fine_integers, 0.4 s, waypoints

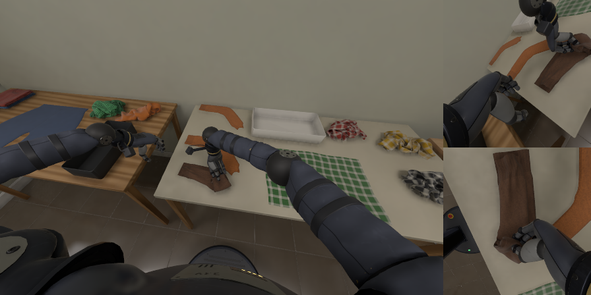R 458 73 844, -63 -46 -62, 50 37 -78, 0, tips 17 45 122, 26 58 126, 4 57 125, -13 52 122, -28 54 109. L 472 352 962, 0 0 -100, -87 49 0, 50, tips 15 -14 124, 21 -79 126, 4 -79 125, -13 -79 122, -28 -82 109. Base. Head 8 50. Camera 126 11 1474, 64 9 -77, 14 -99 0
45769,7279,84394,-11410,-22486,10830,0,1652,4471,12180,2631,5766,12578,385,5699,12530,-1278,5203,12195,-2773,5366,10916,47160,35165,96243,-15847,27087,23,5022,1530,-1404,12434,2120,-7937,12568,379,-7914,12546,-1264,-7946,12158,-2801,-8187,10946,0,0,0,1401,8735

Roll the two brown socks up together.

45923,7299,84646,-11407,-22482,10831,2635,1486,2391,12439,1938,6610,12540,395,6603,12532,-1255,6533,12195,-2746,6704,10918,47159,35137,96258,-15846,27085,27,5046,1519,-1403,12429,2118,-7956,12570,382,-7904,12541,-1261,-7948,12161,-2796,-8206,10943,-10,-1,0,1414,8730
